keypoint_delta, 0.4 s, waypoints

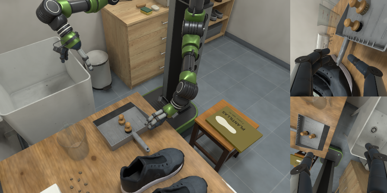R -307 597 764, 0 100 0, -89 0 45, 126, tips 0 -75 146, 12 74 147, -12 74 147. L 25 818 576, -78 40 -48, 24 90 36, 44, tips 0 31 145, 12 -30 146, -12 -30 146. Camera 918, 0 73 68, 100 0 0

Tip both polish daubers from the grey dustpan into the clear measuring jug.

R499501500 L459545477502504501500496497t500500500i500500500m500500500
